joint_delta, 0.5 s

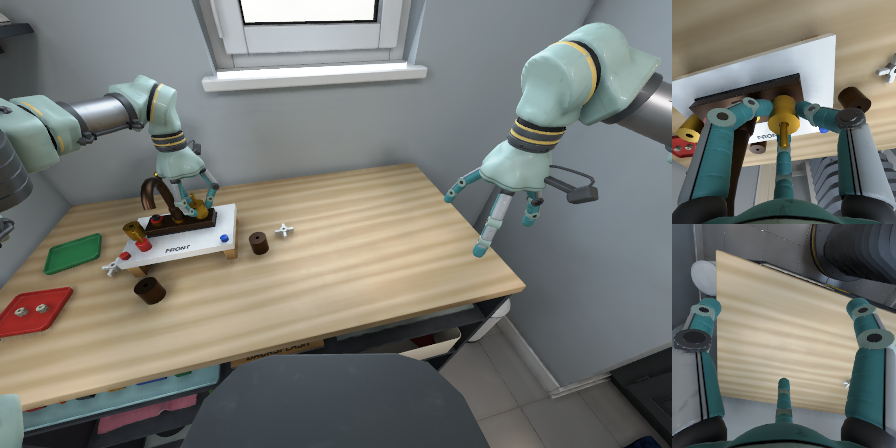R joints 105 54 -83 110 -123 133 100, 439 -282 202, 0 0 -100, 0 100 0, 142, tips 0 -82 147, 71 41 147, -71 41 147. L joints 107 36 -117 59 -102 109 -77, 590 343 118, -12 -1 -99, 50 -87 -5, 30, tips 0 23 145, 21 -11 146, -20 -12 146. Torso joints 310. Base. Camera 109 -1 510, 72 -1 -69, -1 -100 0

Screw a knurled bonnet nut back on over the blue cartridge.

R500500500501500500500500 L505500490502510494297498t500501500i500500500m500500500 B500500500
